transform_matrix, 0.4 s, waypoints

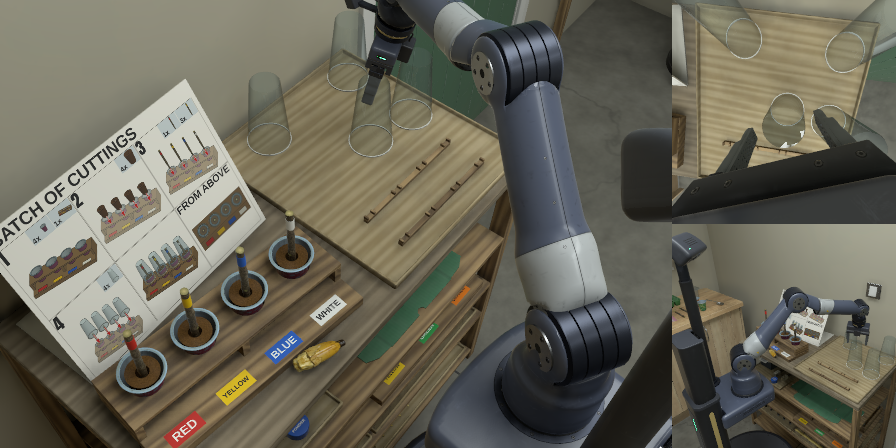R 638 -224 164, 17 10 -98, 49 -87 0, 84. Base. Camera -74 600 1139, 43 -44 -79, -71 -71 1
matrix: 0.855 0.488 0.175 0.638 0.477 -0.873 0.103 -0.224 0.203 -0.004 -0.979 0.164; gripper: 0.084
base: 0.000 0.000 0.000

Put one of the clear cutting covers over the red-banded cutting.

matrix: 0.855 0.487 0.176 0.640 0.476 -0.873 0.102 -0.223 0.203 -0.004 -0.979 0.143
